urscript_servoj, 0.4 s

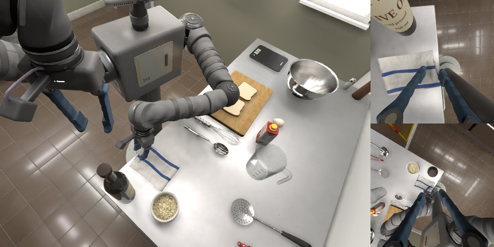R joints 168 47 -127 94 -104 148 -161, 365 -325 461, 4 -3 -100, -64 -77 0, 38. L joints 82 -12 -84 99 -133 107 -18, 303 -230 55, -1 -18 -98, -100 7 0, 36. Camera 630 -335 815, -36 39 -85, 64 76 8
servoj([2.9306, 0.8228, -2.2205, 1.6433, -1.8177, 2.5799, -2.8109]) # right
rq_move(177) # right
servoj([1.4364, -0.2062, -1.4709, 1.7254, -2.3247, 1.8690, -0.3192]) # left
rq_move(181) # left

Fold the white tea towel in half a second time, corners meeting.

servoj([1.3705, -0.1937, -1.4963, 1.8035, -2.4650, 1.9285, -0.0025]) # left
